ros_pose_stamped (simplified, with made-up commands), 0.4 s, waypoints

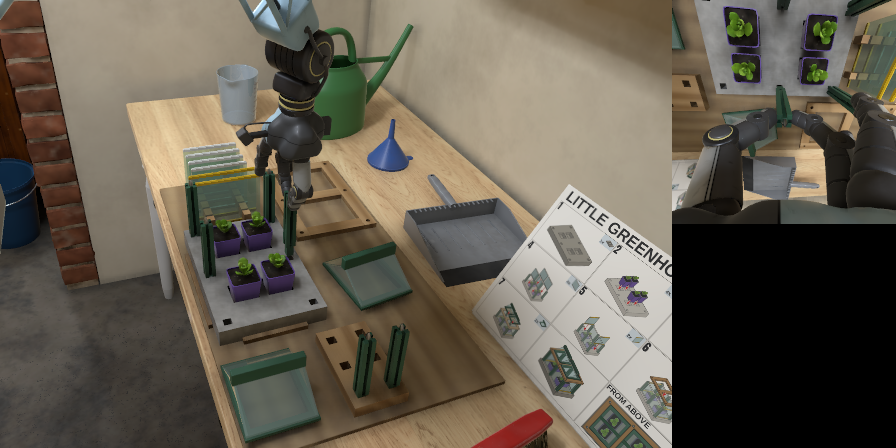R 633 232 197, -1 8 -100, -3 100 8, 13, tips 0 -19 175, 30 96 176, 0 17 177, -30 95 176. Base. Camera 339 -653 787, 33 75 -57, 93 -36 6
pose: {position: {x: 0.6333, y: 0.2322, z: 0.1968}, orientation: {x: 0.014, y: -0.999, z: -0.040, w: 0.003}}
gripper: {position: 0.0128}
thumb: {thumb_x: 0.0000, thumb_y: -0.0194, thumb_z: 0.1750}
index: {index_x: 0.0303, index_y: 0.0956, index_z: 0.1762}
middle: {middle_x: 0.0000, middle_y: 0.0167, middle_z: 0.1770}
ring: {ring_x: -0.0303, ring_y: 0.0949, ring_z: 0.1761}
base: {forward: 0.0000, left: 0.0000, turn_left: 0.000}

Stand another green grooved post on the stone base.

pose: {position: {x: 0.6331, y: 0.2316, z: 0.1711}, orientation: {x: 0.010, y: -0.999, z: -0.037, w: -0.001}}
gripper: {position: 0.0000}
thumb: {thumb_x: 0.0000, thumb_y: 0.0006, thumb_z: 0.1660}
index: {index_x: 0.0303, index_y: 0.0957, index_z: 0.1756}
middle: {middle_x: 0.0000, middle_y: -0.0152, middle_z: 0.1610}
ring: {ring_x: -0.0303, ring_y: 0.0948, ring_z: 0.1762}
base: {forward: -0.0001, left: 0.0000, turn_left: 0.000}
